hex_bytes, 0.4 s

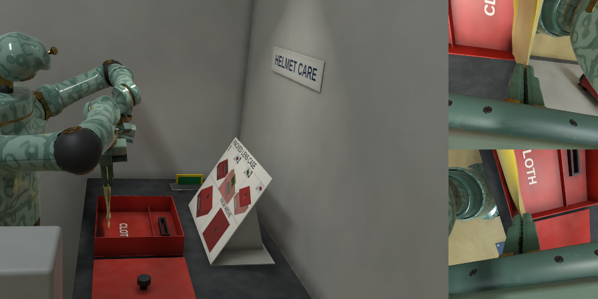R -275 490 1258, 4 97 24, 97 -10 21, 2. L -319 489 1454, -23 97 -2, -95 -23 -21, 3. Base. Camera 704, 3 28 96, 100 -9 0

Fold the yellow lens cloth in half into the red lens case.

7BF72C97181080B7FCFFF8068369B5800800800F38800800800
